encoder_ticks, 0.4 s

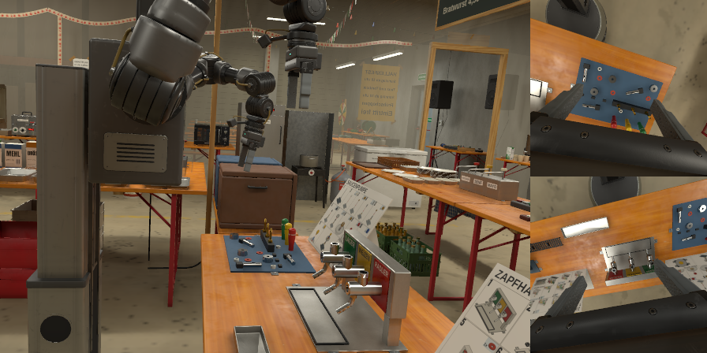R joints 158 5 -124 114 -36 52 -156, 384 -52 1306, 0 0 -100, 0 100 0, 110. L joints 138 67 -140 124 -84 20 142, 339 466 1092, -20 -1 -98, -5 100 0, 110. Torso joints 825. Base. Camera 138 -1061 1287, 18 97 -15, 98 -17 7
3842,2106,640,3340,1640,2639,273,110,3620,2809,451,3462,1096,2280,3660,110,825,0,0,2048

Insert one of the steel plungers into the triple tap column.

3842,2106,641,3341,1640,2639,274,110,3621,2811,451,3462,1095,2279,3659,110,825,0,0,1927
